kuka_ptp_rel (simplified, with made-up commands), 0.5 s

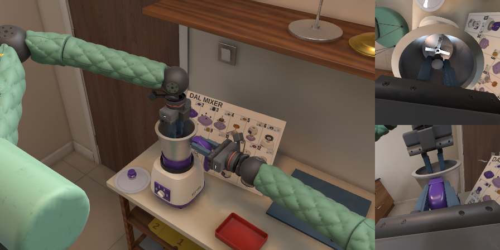R joints 92 39 -102 113 28 21 -123, 697 109 288, -1 100 0, 100 1 0, 29. L joints 125 46 -120 115 110 -77 151, 695 203 282, 0 0 -100, 100 1 0, 25. Torso joints 693. Base. Camera -12 -413 1039, 62 50 -61, 63 -78 0

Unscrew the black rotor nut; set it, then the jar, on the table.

R: PTP_REL {A1 -0.03, A2 -0.03, A3 -0.02, A4 -0.06, A5 -0.01, A6 0.03, A7 -0.01}
R: GRIP(0.5)
L: PTP_REL {A1 4.29, A2 0.62, A3 3.22, A4 -3.54, A5 5.17, A6 -6.59, A7 -7.60}
L: GRIP(0.0)
